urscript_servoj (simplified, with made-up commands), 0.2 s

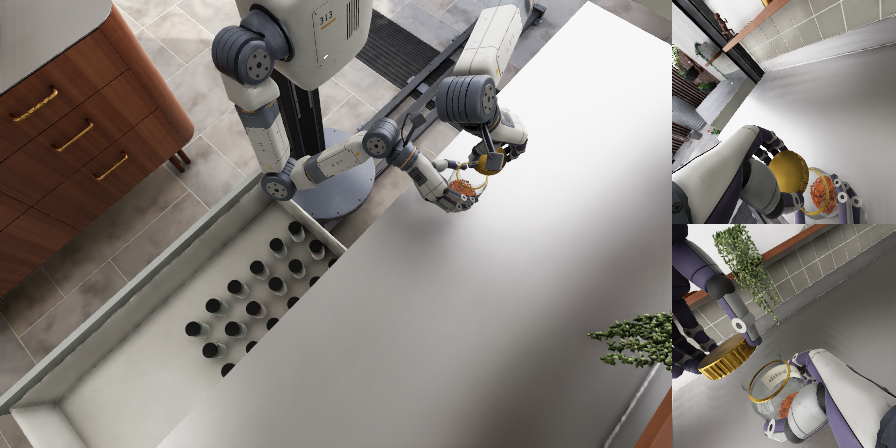R joints 15 12 -30 127 -10 -68 101, 559 -46 964, 59 70 -41, 76 -64 0, 70, tips 15 5 125, 20 91 126, 3 91 125, -13 91 121, -28 88 110. L joints 110 -2 -97 73 81 -111 123, 571 -31 1070, 1 0 -100, -57 -82 0, 59, tips 16 -9 125, 21 -82 126, 4 -84 126, -13 -77 121, -28 -78 109. Torso joints 652. Camera 623 -508 1750, -26 23 -94, 73 68 -4
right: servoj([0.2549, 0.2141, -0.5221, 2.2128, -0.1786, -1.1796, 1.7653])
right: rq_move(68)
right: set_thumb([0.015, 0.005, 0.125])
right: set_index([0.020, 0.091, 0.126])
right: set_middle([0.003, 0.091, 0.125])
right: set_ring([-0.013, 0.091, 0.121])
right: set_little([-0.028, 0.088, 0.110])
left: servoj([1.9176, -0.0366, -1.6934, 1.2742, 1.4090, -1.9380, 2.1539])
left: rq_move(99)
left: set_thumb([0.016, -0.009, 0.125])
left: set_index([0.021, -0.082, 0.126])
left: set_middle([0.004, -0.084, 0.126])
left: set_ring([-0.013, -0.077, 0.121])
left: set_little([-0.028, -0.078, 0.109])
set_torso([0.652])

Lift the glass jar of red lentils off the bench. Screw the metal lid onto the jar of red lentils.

right: servoj([0.2499, 0.2136, -0.5529, 2.1819, -0.2006, -1.1446, 1.7894])
right: rq_move(107)
right: set_thumb([0.017, 0.052, 0.115])
right: set_index([0.020, 0.066, 0.124])
right: set_middle([0.004, 0.078, 0.124])
right: set_ring([-0.012, 0.084, 0.121])
left: servoj([1.8913, -0.0424, -1.6945, 1.2968, 1.4100, -1.9365, 2.2020])
left: rq_move(138)
left: set_thumb([0.018, -0.054, 0.112])
left: set_index([0.020, -0.056, 0.121])
left: set_middle([0.005, -0.067, 0.122])
left: set_ring([-0.012, -0.072, 0.121])
